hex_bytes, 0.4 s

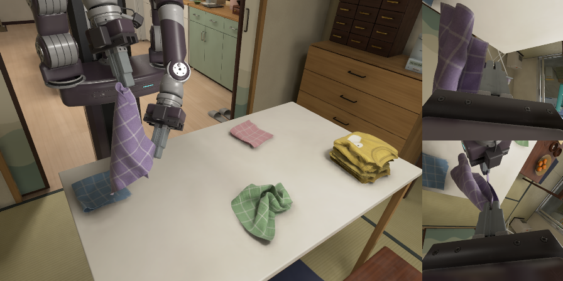R -180 252 601, 27 91 -33, 89 -37 -28, 3. L -124 438 590, -19 69 -70, 96 -2 -28, 2. Base. Camera 1420, 2 56 83, 100 -4 0

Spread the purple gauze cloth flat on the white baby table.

8047F18308518255E5F0480788072D82587D8A5F84800800800
